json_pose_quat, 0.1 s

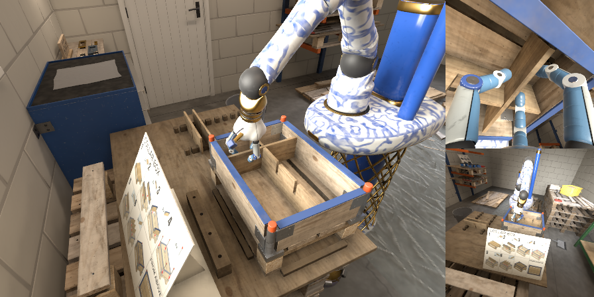R 513 70 330, -3 -18 -98, 2 -98 17, 45, tips 0 -23 146, 29 17 147, -29 18 147. Base. Camera 802 624 823, -28 -75 -60, -92 38 -4
{"arm": {"position": [0.513, 0.070, 0.330], "rotation": [0.088, 0.996, 0.010, -0.015], "gripper": 0.045, "thumb": [0.000, -0.023, 0.146], "index": [0.029, 0.017, 0.147], "middle": [-0.029, 0.018, 0.147]}, "base": [0.000, 0.000, 0.000]}

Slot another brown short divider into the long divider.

{"arm": {"position": [0.512, 0.070, 0.347]}}
